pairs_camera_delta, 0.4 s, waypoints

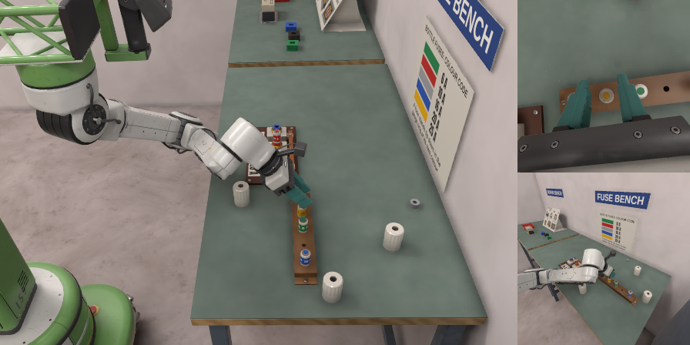R 110 56 1130, 64 58 50, 0 65 -76, 37. Base. Camera 871, -4 -76 -65

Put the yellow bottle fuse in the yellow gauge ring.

position x=+2 y=+30 z=+26 | base forward=+0 left=+0 turn_left=+0.0
